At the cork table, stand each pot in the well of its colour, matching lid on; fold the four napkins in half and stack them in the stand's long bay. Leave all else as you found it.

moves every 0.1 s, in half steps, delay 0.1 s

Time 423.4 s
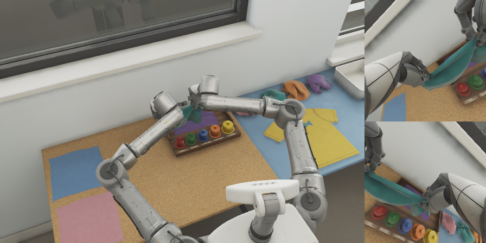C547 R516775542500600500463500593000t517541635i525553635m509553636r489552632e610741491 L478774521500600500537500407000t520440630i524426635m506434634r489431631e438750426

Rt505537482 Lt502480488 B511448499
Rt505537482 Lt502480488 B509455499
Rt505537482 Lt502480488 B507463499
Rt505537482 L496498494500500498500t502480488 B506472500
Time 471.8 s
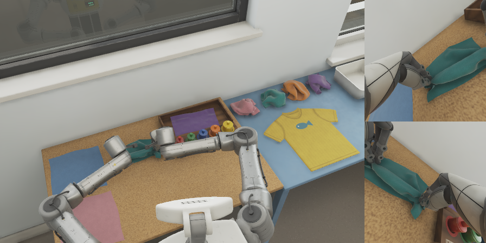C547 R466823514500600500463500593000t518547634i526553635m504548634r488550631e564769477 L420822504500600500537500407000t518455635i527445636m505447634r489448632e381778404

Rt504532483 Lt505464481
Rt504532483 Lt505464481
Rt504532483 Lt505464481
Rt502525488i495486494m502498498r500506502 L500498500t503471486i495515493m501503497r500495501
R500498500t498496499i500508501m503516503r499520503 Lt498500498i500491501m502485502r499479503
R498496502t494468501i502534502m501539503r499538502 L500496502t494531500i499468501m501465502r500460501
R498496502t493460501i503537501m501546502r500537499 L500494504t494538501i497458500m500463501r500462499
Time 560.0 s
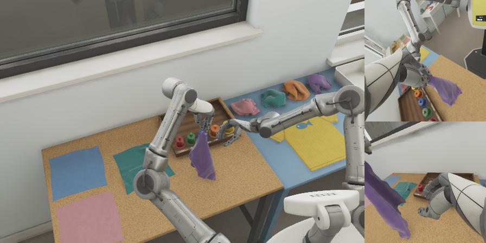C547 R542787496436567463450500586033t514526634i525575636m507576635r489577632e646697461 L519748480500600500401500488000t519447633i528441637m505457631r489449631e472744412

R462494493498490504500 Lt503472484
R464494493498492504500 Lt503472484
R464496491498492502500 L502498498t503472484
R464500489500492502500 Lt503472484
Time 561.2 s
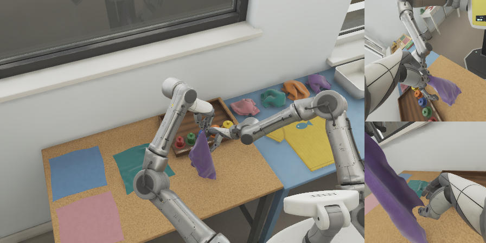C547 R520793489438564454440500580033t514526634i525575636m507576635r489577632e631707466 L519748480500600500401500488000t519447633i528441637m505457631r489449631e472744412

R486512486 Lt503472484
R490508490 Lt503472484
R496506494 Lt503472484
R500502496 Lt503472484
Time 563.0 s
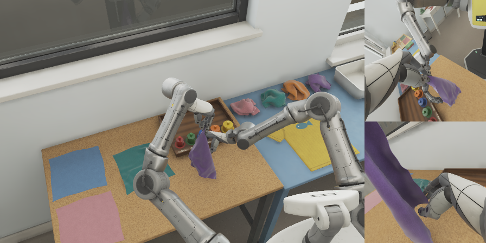C547 R517796486438564454441500580032t515526634i525575636m507575635r489576632e625707466 L519748480500600500401500488000t519447633i528441637m505457631r489449631e472744412

R496496498500498500500t501504500i500494500m500495500r500494500 Lt503472484
R496496498i500494500m500495500r500494500 Lt503472484
R498496500t501503500i500494500m500495500r500494500 Lt503472484
Rt501503501i500494500m500495500r500494500 Lt503472484
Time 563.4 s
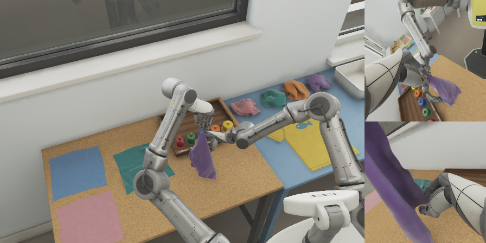C547 R516796486439564454440500580019t515531634i525566636m507568635r489568632e625708466 L519748480500600500401500488000t519447633i528441637m505457631r489449631e472744412

Rt501504501i500494500m500495500r500494500 Lt503472484
Rt501505500i500494500m500495500r500494500 Lt503472484
Rt501506500i500494500m500494500r500494500 Lt503472484
Rt501506500m500494500r500495500 Lt503472484
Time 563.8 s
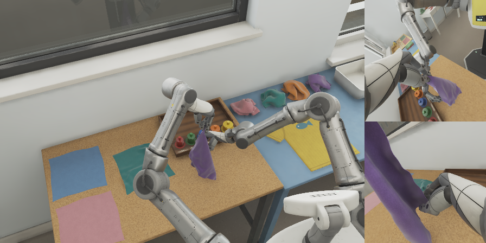C547 R516796486439564454440500580008t516536635i525559636m507561636r489560632e625708466 L519748480500600500401500488000t519447633i528441637m505457631r489449631e472744412

Rt501505500i500496499m500494500r500496500 Lt503472484
Rt501506500i500495499m500494500r500495500 Lt503472484
Rt501506500m500495500 Lt503472484
Rt501507499m500496499 Lt503472484
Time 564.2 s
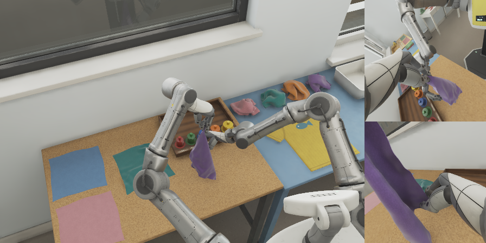C547 R516796486439564454440500580000t517541635i525555636m507555636r489554632e625708466 L519748480500600500401500488000t519447633i528441637m505457631r489449631e472744412

Rt501511497i499495498m500495498 Lt503472484
Rt503525491i496488495m499491495 Lt503472484
Rt505537483i494481491m498487493 Lt503472484
Rt506541480i494479490m498486492 Lt503472484
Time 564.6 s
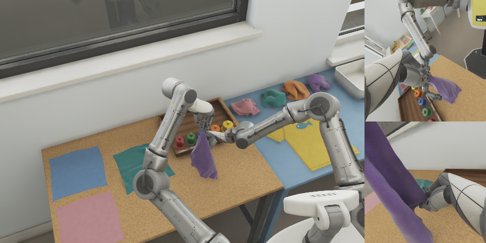C547 R516796486439564454440500580000t517541636i525553635m507554637r489552632e625708466 L519748480500600500401500488000t519447633i528441637m505457631r489449631e472744412

Rt505540480 Lt503472484
Rt505538481m501492495 Lt503472484
Rt505538481 Lt503472484
Rt505538481 Lt503472484
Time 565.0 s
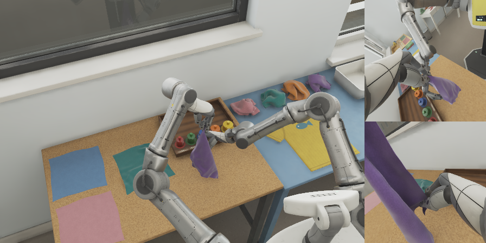C547 R516796486439564454440500580000t517544635i525553635m507550635r489551632e625708466 L519748480500600500401500488000t519447633i528441637m505457631r489449631e472744412

Rt505538481 Lt503472484
Rt505538481 Lt503472484
Rt505538481 Lt503472484
Rt505538481 Lt503472484
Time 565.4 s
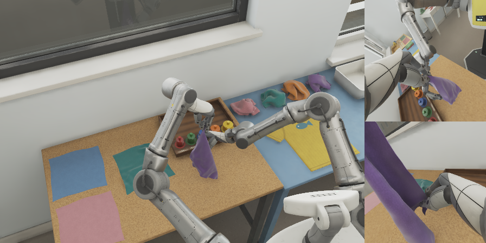C547 R516796486439564454440500580000t517544635i525553635m507550635r489551632e625708466 L519748480500600500401500488000t519447633i528441637m505457631r489449631e472744412

Rt505538481 Lt503472484
Rt505538481 Lt503472484
Rt505538481 Lt503472484
Rt505538481 Lt503472484
Rt505538481 Lt503472484
Rt505538481 Lt503472484
Rt505538481 Lt503472484
Rt505538481 Lt503472484
Rt505538481 Lt503472484
Rt505538481 Lt503472484
Rt505538481 Lt503472484
Rt505538481 Lt503472484
Rt505538481 Lt503472484
Rt505538481 Lt503472484
Rt505538481 Lt503472484
Rt505538481 Lt503472484
Rt505538481 Lt503472484
Rt505538481 Lt503472484
Rt505538481 Lt503472484
Rt505538481 Lt503472484
Rt505538481 Lt503472484
Rt505538481 Lt503472484
Rt505538481 Lt503472484
Rt505538480 Lt503472484
Rt505538480 Lt503472484
Rt505538481 Lt503472484
Rt505538481 Lt503472484
Rt505537481 Lt503472484
Rt505537481 Lt503472484
Rt505538481 Lt503472484
Rt505538481 Lt503472484
Rt505538481 Lt503472484
Rt505537481 Lt503472484
Rt505537481 Lt503472484
Rt505538481 Lt503472484
Rt505538481 Lt503472484
Rt505538481 Lt503472484
Rt505537481 Lt503472484
Rt505537481 Lt503472484
Rt505538481 Lt503472484
Rt505538481 Lt503472484
Rt505538481 Lt503472484
Rt505538481 Lt503472484
Rt505538481 Lt503472484
Rt505538481 Lt503472484
Rt505538481 Lt503472484
Rt505538481 Lt503472484
Rt505538481 Lt503472484
Rt505538481 Lt503472484
Rt505538481 Lt503472484
Rt505538480 Lt503472484
Rt505538480 Lt503472484
Rt505538481 Lt503472484
Rt505537481 Lt503472484
Rt505537481 Lt503472484
Rt505537481 Lt503472484
Rt505538481 Lt503472484
Rt505538481 Lt503472484
Rt505537481 Lt503472484
Rt505537481 Lt503472484
Rt505537481 Lt503472484
Rt505538481 Lt503472484
Rt505538481 Lt503472484
Rt505537481 Lt503472484
Rt505537481 Lt503472484
Rt505537481 Lt503472484
Rt505538481 Lt503472484
Rt505538481 Lt503472484
Rt505537481 Lt503472484
Rt505537481 Lt503472484
Rt505537481 Lt503472484
Rt505538481 Lt503472484
Rt505538481 Lt503472484
Rt505537481 Lt503472484
Rt505537481 Lt503472484
Rt505537481 Lt503472484
Rt505538481 Lt503472484
Rt505538481 Lt503472484
Rt505537481 Lt503472484
Rt505537481 Lt503472484
Rt505537481 Lt503472484
Rt505538481 Lt503472484
Rt505538481 Lt503472484
Rt505537481 Lt503472484
Rt505537481 Lt503472484
Rt505537481 Lt503472484
Rt505538481 Lt503472484
Rt505538481 Lt503472484
Rt505537481 Lt503472484
Rt505537481 Lt503472484
Rt505537481 Lt503472484
Rt505538481 Lt503472484
Rt505538481 Lt503472484
Rt505537481 Lt503472484
Rt505537481 Lt503472484
Rt505537481 Lt503472484
Rt505538481 Lt503472484
Rt505538481 Lt503472484
Rt505538481 Lt503472484
Rt505537481 Lt503472484
Rt505537480 Lt503472484
Rt505538481 Lt503472484
Rt505538481 Lt503472484
Rt505538481 Lt503472484
Rt505538481 Lt503472484
Rt505538481 Lt503472484
Rt505538481 Lt503472484
Rt505538481 Lt503472484
Rt505538481 Lt503472484
Rt505538481 Lt503472484
Rt505538481 Lt503472484
Rt505538481 Lt503472484
Rt505538481 Lt503472484
Rt505538481 Lt503472484
Rt505538481 Lt503472484
Rt505538481 Lt503472484
Rt505538481 Lt503472484
Rt505538481 Lt503472484
Rt505538481 Lt503472484
Rt505538481 Lt503472484
Rt505538481 Lt503472484
Rt505538481 Lt503472484
Rt505538481 Lt503472484
Rt505538481 Lt503472484
Rt505538481 Lt503472484
Rt505538481 Lt503472484
Rt505538481 Lt503472484
Rt505538481 Lt503472484
Rt505538481 Lt503472484
Rt505538481 Lt503472484
Rt505538481 Lt503472484
Rt505538481 Lt503472484
Rt505538481 Lt503472484
Rt505538481 L502498500500498500500t503472484
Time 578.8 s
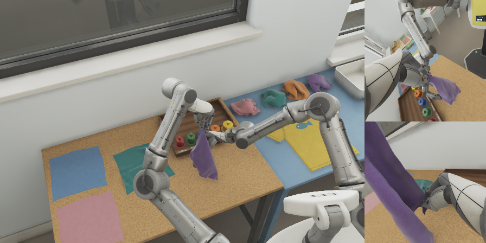C547 R516796486439564454440500580000t517544635i525553635m508551635r489551632e625708466 L519748480500600500401500488000t519447633i528441637m505457631r489449631e472744412

R502500500t505538481 L502500500500494500500t503472484
R502500502t505538481 L502502502500490500500t503472484
R504502506t505538481 L500504504500484500500t503472484
R510504510t505538481 L500504504500480500500t503472484
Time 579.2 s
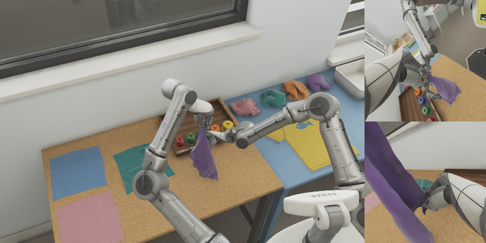C547 R516796487439564454440500580000t517544635i525553635m508551635r489551632e625708466 L519748481500600500402500483000t519447633i528440637m505457631r489449631e471745411

R516504512t505538481 L498506506500476500500t503472484
R522502513t505538481 L498506508500474500500t503472484e488502486
R528500517t505538481 L500506508500472500500t503472484
R534498519t505538481 L500506506502472500500t503472484
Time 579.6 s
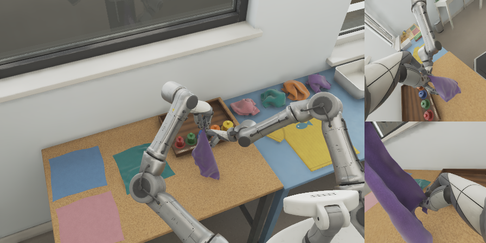C547 R520797490439564454440500580000t517544635i525553635m508551635r489551632e629710468 L518750483500600499406500465000t519446632i528440637m505458631r489449631e469745409

R539494521t505538480 L498506508502472500500t503472484
R543492521t505538481 L500506508502472500500t503473484
R545490521t505538481 L500506508500472500500t503473484
R547486521t505538481 L498508508500472500500t503473484
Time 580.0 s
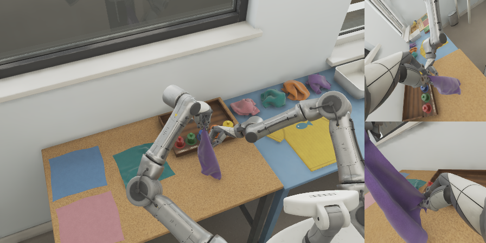C547 R528796495439564454440500580000t517544635i525553635m508551635r489551632e638713471 L518752485500600500416500446000t519446632i528440637m505458631r489449631e466746406

R547482523502500500500t505538481 L498508508502472500500t503473484
R547478523t505538481 L500508508502474500500t503473485
R547472521502500498500t505538481 L498506508500474500500t503473485
R546468519502502496500t505538481 L498506506500472500500t503473485
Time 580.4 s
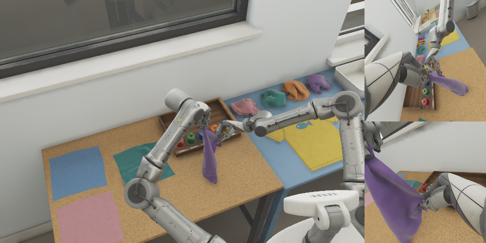C547 R538793501439565455440499580000t517544635i525553635m508551635r489551632e651715472 L518754487500600500429500430000t519446632i528440637m505458631r489449631e464747404

R544464517506504492500t505538481 L498506506502472500500t503473485
R540462517510504488500t505538481 L498506508502472500500t503473485
R536458517510504486500t505538481 L498506508500472500500t503473485
R532458515512506482500t505538481 L498506508500472500500t503473485
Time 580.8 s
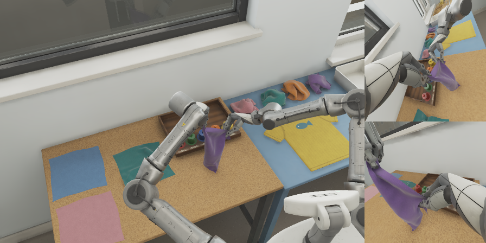C547 R548785505442571460442499582000t517544635i525553635m508551635r489551632e658708467 L517756490500600500445500416000t519446632i528440637m505458631r489449631e463747403

R530456513514508480500t505538481 L498506508500472500500t503473485
R526452509515508478500t505538480 L498508506500472500500t503473485
R522452509515508476500t505538480 L498506506502472502500t503473485
R518454510515508474500t505538480 L498506508502474502500t503473485
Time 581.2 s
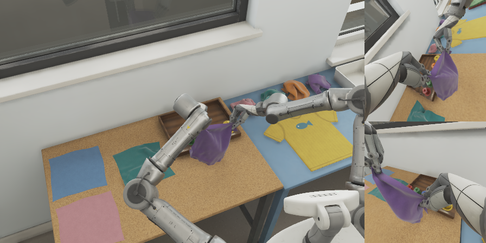C547 R554776509451582470447500585000t517544635i525553635m508551635r489551632e654693457 L516757492501600499464500407000t519446632i528440637m505458631r489449631e463747403

R514456508515508472500t505538481 L498508508500474500500t503473485
R510460508517510472500t505538481 L498508508500472500500t503473485e504494504
R506464506517510472500t505538481 L498508508500472502500t503473484e506492506
R502466504515510472500t505538481e451474461 L498506508502472502500t503473484
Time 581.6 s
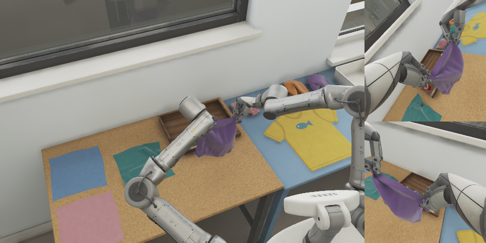C547 R558768512467593483453500588000t517544635i525553635m508551635r489551632e642679444 L516759494500600500484500401000t519446632i528440637m505458631r489449631e464746403

R500472504513508474500t505538480e472490481 L500506508502472500500t503473484
R502478508513508476500t505538480e468494485 L500506510500472500500t503473485
R500484508511508478500t505538480e464496487 L498508510500472500500t503473485
R496490506510506480500t505538481e462502493 L498506508500472502500t503473485
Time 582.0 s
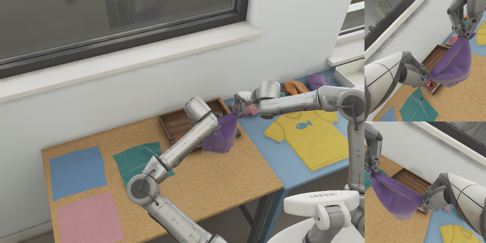C547 R559763514485599493458500591000t517544635i525553636m508551635r489551632e634675436 L515761496501600500505500400000t519445632i528440637m505458631r489449631e465746405

R496498504510506482500t505537481e464506497 L498508508500472502500t503473484
R498502506508506486500t505537480 L498506508500474502500t503473484
R498504506506504490500t505538480 L500506506500476502500t503473484
R498506506502502492500t505538481e486512514 L500504506500480502500t503473485
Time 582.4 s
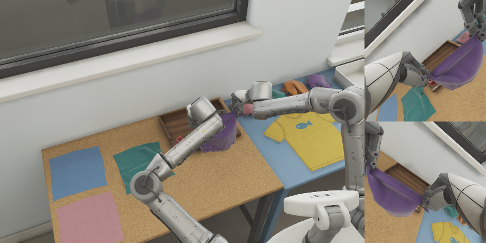C547 R558763516497600499462500593000t517544635i525553635m508551635r489551632e627675434 L515763498500600500525500403000t519445632i528440637m505458631r489449631e468745408

R500504504502500496500t505538481e501514522 L500504504500484500500t503473485
R502502502t505537481e506512520 L500502502500488500500t503473485
R502500500t505538481e506510518 L502500500500492502500t503473485
Rt505538481 L502498498500496502500t503473484
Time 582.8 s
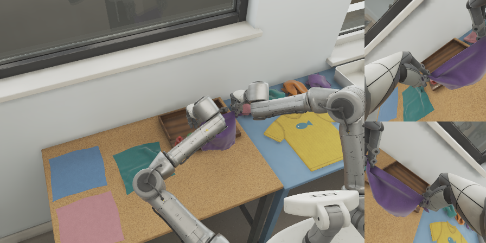C547 R558764517500600500463500593000t517544635i525553635m508551635r489551632e627676436 L514764500500600500536500407000t519445632i528440637m505458631r489449631e470745410

R502498498500500500500t505538481 Lt503473484
Rt505538481 Lt503473484
Rt505538481 Lt503473485
Rt505538481 Lt503473485
